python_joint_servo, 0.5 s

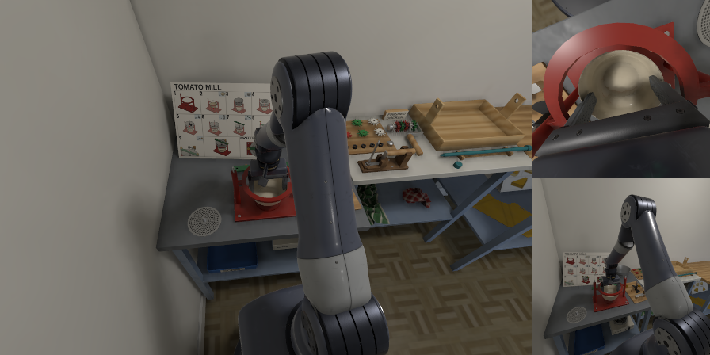R joints -3 47 90 0 43 9, 516 22 90, 0 0 -100, 10 99 0, 98. Torso joints 577. Base. Head -12 51. Camera 16 137 777, 62 -13 -78, -21 -98 0
arm.servo_j([-0.049, 0.828, 1.566, -0.004, 0.742, 0.154])
arm.gripper.move(0.098)
torso.move(0.577)
base.move(0.000, 0.000, 0.000)
head.move(-0.213, 0.889)

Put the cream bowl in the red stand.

arm.servo_j([-0.050, 0.883, 1.568, -0.006, 0.682, 0.160])
arm.gripper.move(0.104)
head.move(-0.211, 0.889)
